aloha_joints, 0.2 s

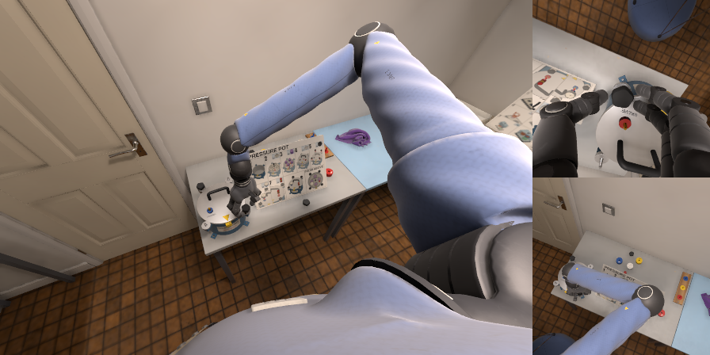R joints 94 28 -121 121 -63 -11 66, 578 -91 167, 0 1 -100, -39 92 0, 44, tips 0 -34 176, 15 33 178, -15 32 178. Torso joints 876. Base. Head -19 50. Camera 130 -30 906, 60 -21 -77, -33 -95 0
[1.649, 0.486, -2.105, 2.105, -1.099, -0.192, 1.157, 0.29, 0.000, -0.034, 0.176, 0.015, 0.033, 0.178, -0.015, 0.032, 0.178, 0.876, 0.000, 0.000, 0.000, -0.331, 0.878]

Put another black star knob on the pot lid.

[1.655, 0.489, -2.102, 2.110, -1.103, -0.187, 1.160, 0.29, 0.000, -0.034, 0.176, 0.015, 0.034, 0.178, -0.015, 0.032, 0.178, 0.876, 0.000, 0.000, 0.000, -0.330, 0.878]
